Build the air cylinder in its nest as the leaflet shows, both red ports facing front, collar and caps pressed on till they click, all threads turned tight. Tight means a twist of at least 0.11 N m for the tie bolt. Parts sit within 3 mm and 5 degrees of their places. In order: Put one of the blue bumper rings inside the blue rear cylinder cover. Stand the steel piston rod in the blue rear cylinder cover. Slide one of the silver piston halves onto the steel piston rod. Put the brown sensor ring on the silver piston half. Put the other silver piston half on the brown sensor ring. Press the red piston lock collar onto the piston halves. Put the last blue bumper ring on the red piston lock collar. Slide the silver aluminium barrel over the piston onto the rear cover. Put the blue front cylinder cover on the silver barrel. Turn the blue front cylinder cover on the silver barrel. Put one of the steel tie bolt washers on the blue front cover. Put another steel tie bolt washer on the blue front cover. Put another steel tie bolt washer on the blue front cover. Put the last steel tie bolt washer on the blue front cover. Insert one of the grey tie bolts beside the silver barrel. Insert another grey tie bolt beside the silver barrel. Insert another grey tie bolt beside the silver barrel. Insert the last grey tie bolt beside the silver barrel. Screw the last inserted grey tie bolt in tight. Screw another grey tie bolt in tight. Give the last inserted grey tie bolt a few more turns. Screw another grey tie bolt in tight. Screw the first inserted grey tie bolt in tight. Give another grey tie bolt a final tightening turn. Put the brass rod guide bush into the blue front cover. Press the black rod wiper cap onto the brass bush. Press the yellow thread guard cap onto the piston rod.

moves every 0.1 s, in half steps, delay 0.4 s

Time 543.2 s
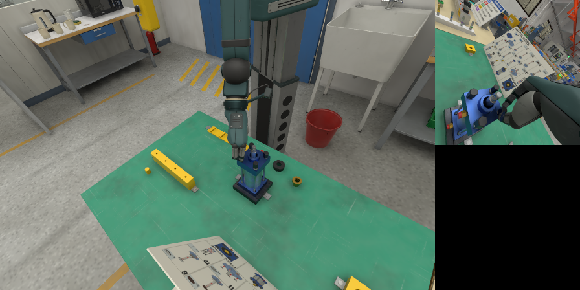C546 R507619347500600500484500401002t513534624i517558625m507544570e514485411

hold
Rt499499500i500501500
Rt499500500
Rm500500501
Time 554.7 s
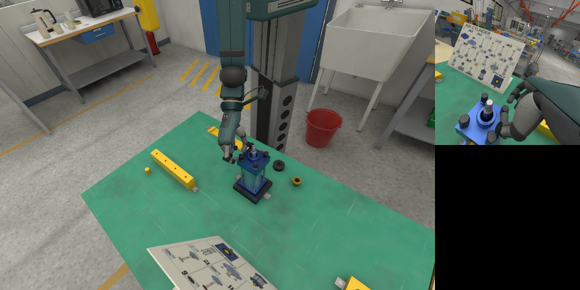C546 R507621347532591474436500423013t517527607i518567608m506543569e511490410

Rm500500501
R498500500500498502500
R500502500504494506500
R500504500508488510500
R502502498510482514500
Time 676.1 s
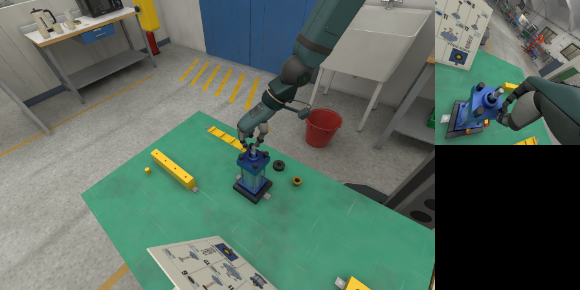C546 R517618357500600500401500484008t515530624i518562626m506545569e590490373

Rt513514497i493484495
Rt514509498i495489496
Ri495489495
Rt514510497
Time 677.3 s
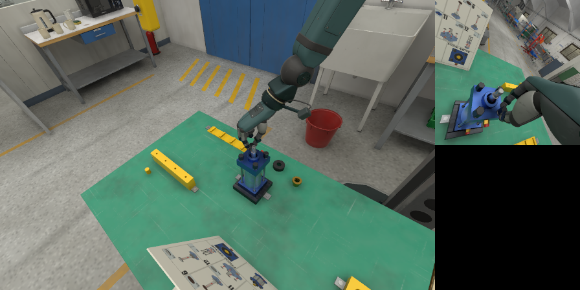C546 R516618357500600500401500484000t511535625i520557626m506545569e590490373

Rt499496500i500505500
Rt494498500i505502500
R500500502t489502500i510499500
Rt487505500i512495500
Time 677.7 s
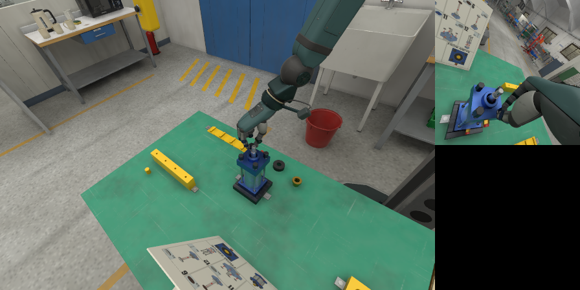C546 R516618357500600500401500484002t517534625i516558626m506545569e590490373

Rt491507499i508494499
Rt500509499i501491499
Rt509513498i495487497
Rt513515497i493484495
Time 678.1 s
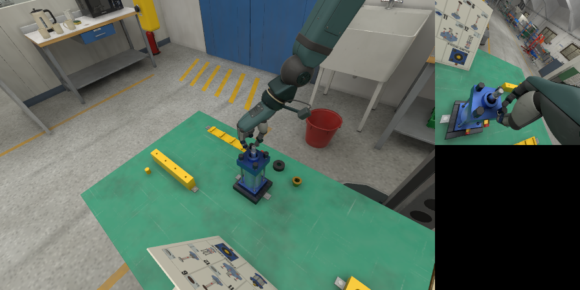C546 R516618357500600500401500484008t514530625i518562626m506545569e590490373

Rt514509498i495489496
hold
Rt513510497i495489495
Rt513512496i495488494
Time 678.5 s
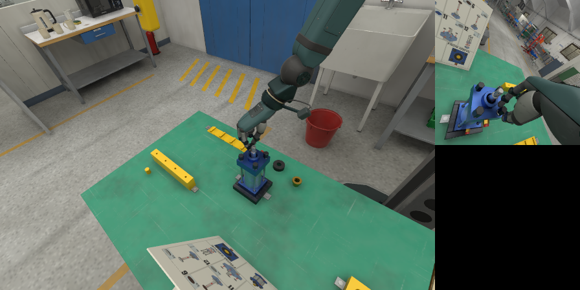C546 R516618357500600500401500484000t506539624i526554626m506545569e590490373

Rt513513495i495487494
Rt512515494
Rt512516494
Rt511518493i499484493
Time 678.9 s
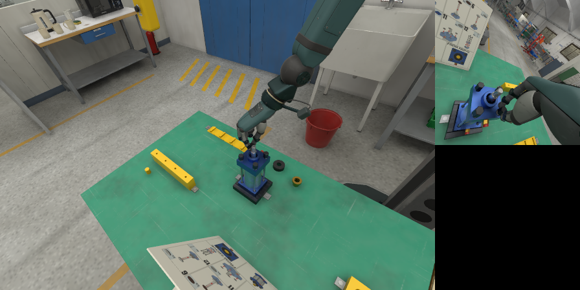C546 R516618357500600500401500484000t508538625i525554626m506545569e590490373

hold
Rt505499500i496502500
Rt504496500i497504500
Rt503495500i498505500
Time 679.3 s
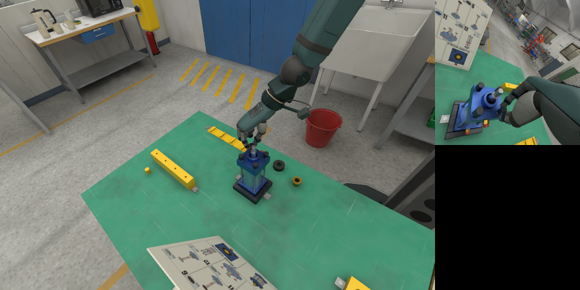C546 R516618357500600500401500484001t511535625i520557626m506545569e590490373

Rt497497500i502503500
Rt491500500i508500500
Rt487504500i511496500
Rt489507500i511494500
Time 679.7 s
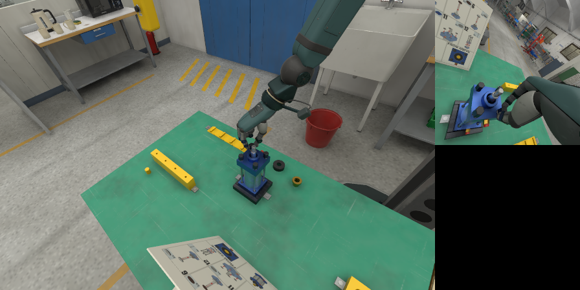C546 R516618357500600500401500484004t516533625i516560626m506545569e590490373

Rt496508499i504493499
Rt506512498i497489497
Rt512515497i493484495
Rt514509498i494488496
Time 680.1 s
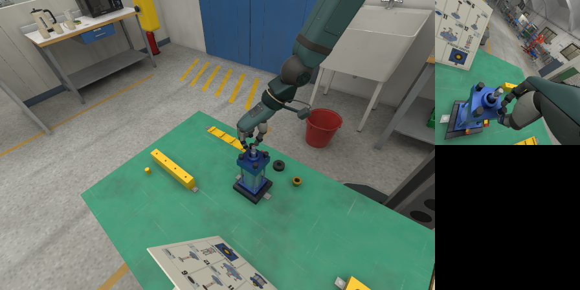C546 R516618357500600500401500484007t509531625i523561626m506545569e590490373

Rt513509498
Rt513510497
Ri496488494
Rt513514495i496487494
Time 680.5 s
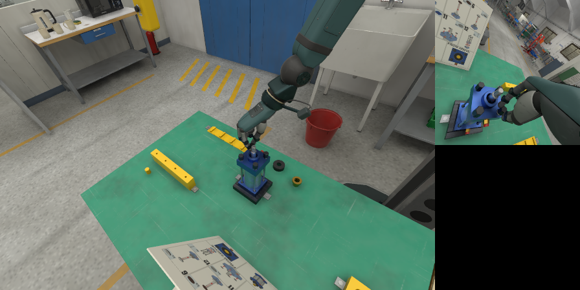C546 R516618357500600500401500484000t506539624i526553626m506545569e590490373

Rt512515494i496486493
R502500498
Rt511517493i497484493
hold
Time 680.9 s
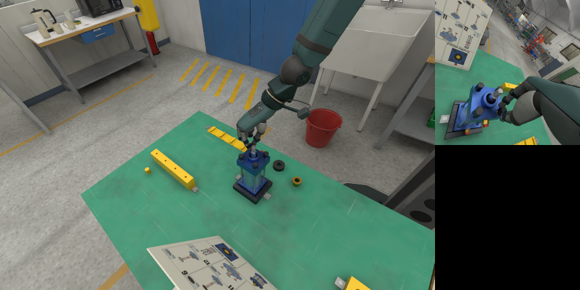C546 R516618357500600500401500484000t509537625i524555626m506545569e590490373

Rt506499500i496501500
Rt505497500i499503500
Rt503496500i500505500
R500500502t499497500i501503500
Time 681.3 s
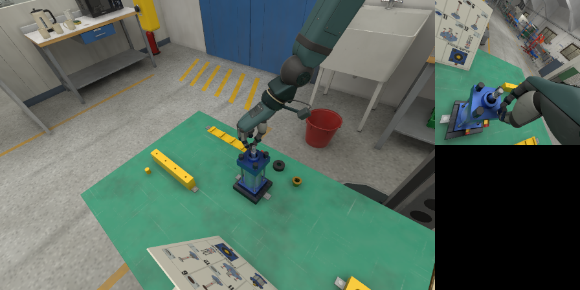C546 R516618357500600500401500484000t511535624i520557626m506545569e590490373

Rt493499500i506502500
R500500502t488502500i510498500
Rt487506500i511495500
Rt493507500i507493500
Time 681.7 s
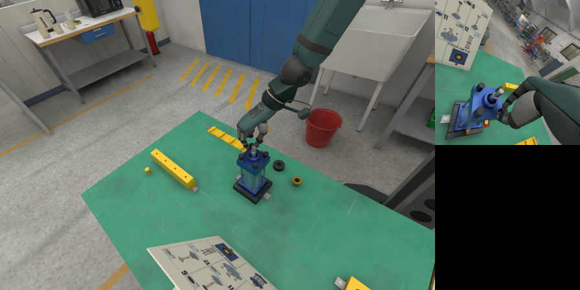C546 R517618357500600500401500484006t517532624i516561626m506545569e590490373

Rt502510499i500490498
Rt510514498i494485496
Rt513515496i493484494
Rt514509498i495489496
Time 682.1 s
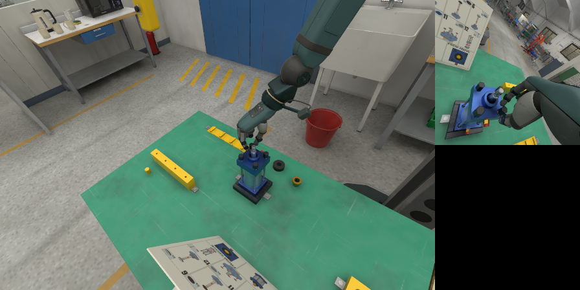C546 R517618357500600500401500484005t507532625i525560626m506545569e590491373

hold
Rt513510497i495489495
Rt513513496i495488494
Rt512514494i495487493
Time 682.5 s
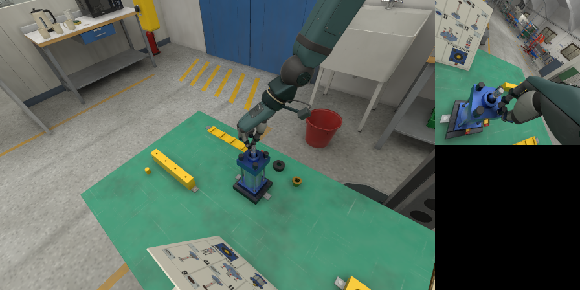C546 R517618357500600500401500484000t506539625i526553626m506545569e590491373

Rt512515494i496485493
R500500500t511516493
hold
Rt509519493i500483494
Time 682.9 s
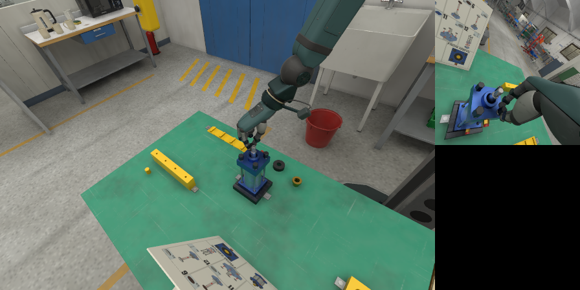C546 R516618357500600500401500484000t509537625i523555626m506545569e590490373

Rt504499500i497502500
Rt503496500i497505500
Rt501496500i499505500
Rt496497500i504503500
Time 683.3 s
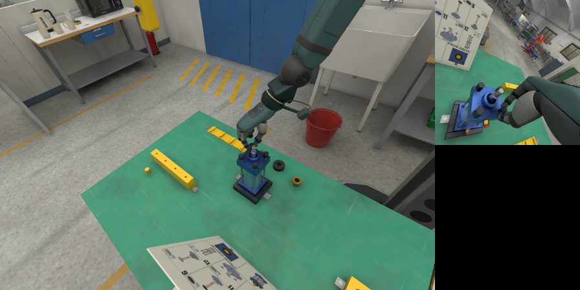C546 R516619357500600500401500484001t513534625i518557626m506545569e590491373

Rt490501500i509500500
Rt487505500i512496500
Rt490507500i509494500
Rt498509499i503492499
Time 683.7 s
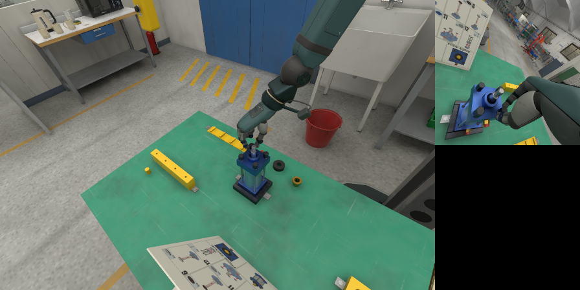C546 R516618357500600500401500484005t517532625i515560626m506545569e590491373

Rt507512498i496487497
Rt512515497i493484495
Rt514509498i494489496
Rt513509498
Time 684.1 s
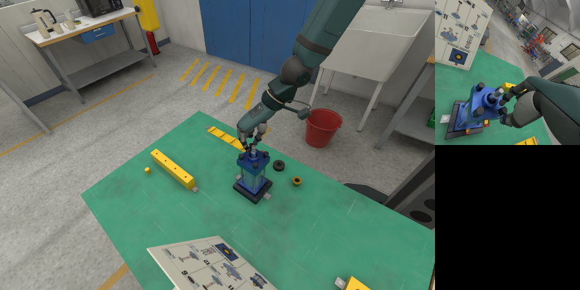C546 R516618357500600500401500484003t505534625i527559626m506545569e590491373

hold
Rt513512496
Rt512514495i496487494
Rt512515494i496486493
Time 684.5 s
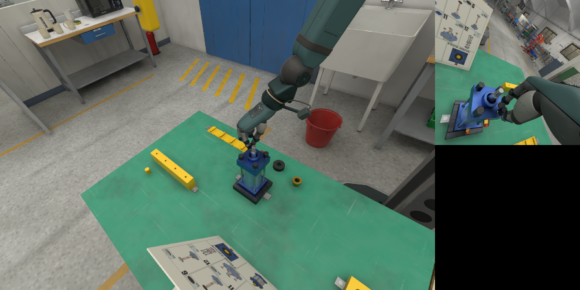C546 R516618357500600500401500484000t507539625i525553626m506545569e590491373

Rt512516494
Rt511518493
hold
Rt504500499i498501500
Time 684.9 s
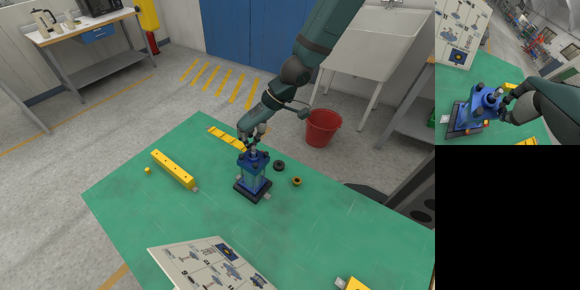C546 R516618357500600500401500484000t510536625i522556626m506545569e590491373

Rt503497500i497504500
Rt502496500i497505500
Rt498497500i501503500
Rt492499500i507501500
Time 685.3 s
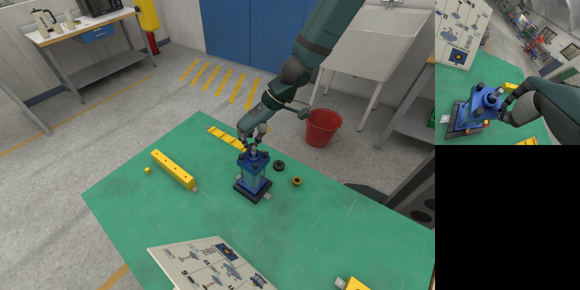C546 R516619357500600500401500484001t515535625i518558626m506545569e590491373

Rt488503500i511497500
Rt488506500i511494500
Rt495508499i506493499
Rt504511499i499489498
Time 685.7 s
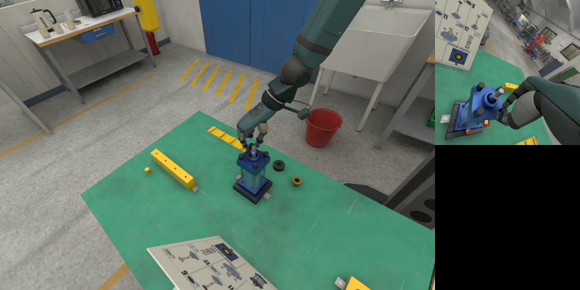C546 R516618357500600500401500484007t517531625i515561626m506545569e590491373

Rt511514497i493485495
Rt512514497i493485495
R500500500t514509498i495490496
hold
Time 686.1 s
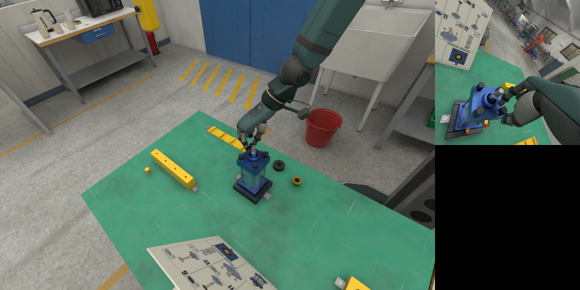C546 R516618357500600500401500484001t504535625i528557626m506545569e590491373

Rt513511497i495489495
Rt512513495i495487494
Rt512515494
Ri497485493
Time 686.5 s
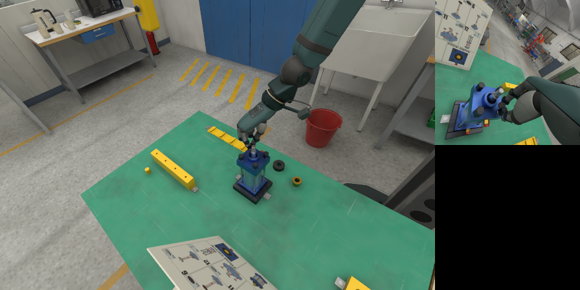C546 R517618357500600500401500484000t507538624i525553626m506545569e590491373

Rt510517493
Rt509518493i499484493
Ri502483494
Rt502498500i499502500
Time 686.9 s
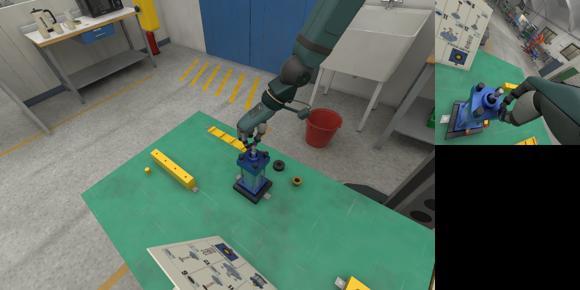C546 R516618357500600500401500484000t511535625i520556626m506545569e590491373

Rt501495500i499505500
Rt500495500i500504500
Rt495498500i505502500
Rt489502500i510499500
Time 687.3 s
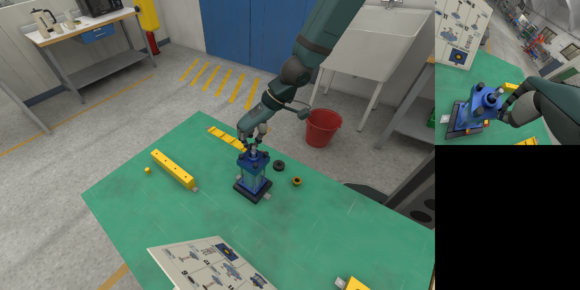C546 R516619357500600500401500484002t516535625i516558626m506545569e590491373

Rt487506500i512495500
Rt491507500i508494500
Rt500509499i501491498
Rt509513498i495486496
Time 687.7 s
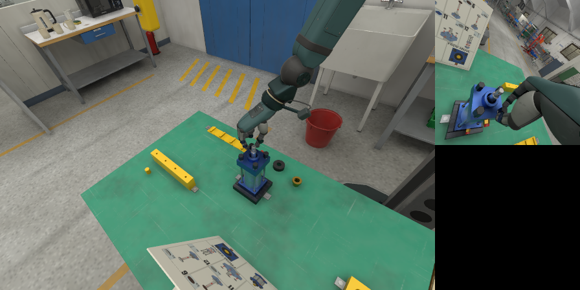C546 R516619357500600500401500484008t516530625i517562626m506545569e590491373

Rt513515497i493484495
Rt513509498i494489496
Rt513509498
Rt513510497
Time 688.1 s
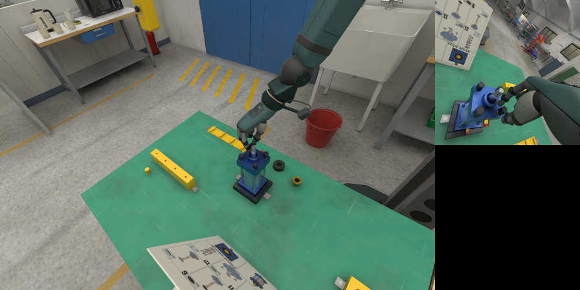C546 R516619357500600500401500484000t504537625i528556626m506545569e590491373

Rt513513495i496488494
Ri496487494
Rt512516494
Rt511517494i497484494
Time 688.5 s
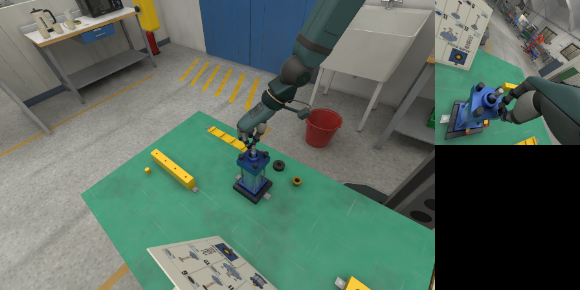C546 R516618357500600500401500484000t508537625i524554626m506545569e590491373

Rt510518493
hold
Rt503499499i500501499
Rt502496500i500504500
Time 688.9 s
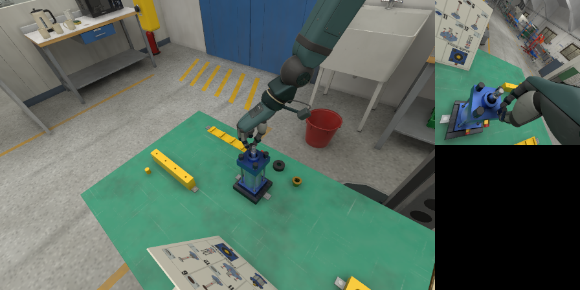C546 R516619357500600500401500484000t511535625i520557626m506545569e590491373

Rt500495500i499505500
Rt497497500i503503500
Rt491500500i508500500
Rt487504500i512496500
